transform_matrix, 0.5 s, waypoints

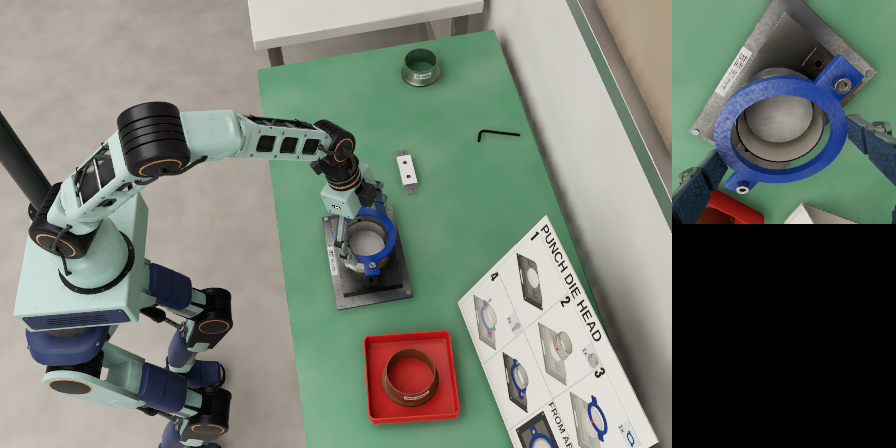R 561 48 97, 18 -10 -98, 53 85 0, 124. Base. Camera 561 -768 1446, -4 53 -85, 100 -5 -8
matrix: -0.830 0.529 0.176 0.561 0.519 0.848 -0.104 0.048 -0.204 0.005 -0.979 0.097; gripper: 0.124
base: 0.000 0.000 0.000

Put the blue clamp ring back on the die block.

matrix: -0.834 0.521 0.179 0.562 0.511 0.853 -0.103 0.046 -0.207 0.005 -0.978 0.087; gripper: 0.111
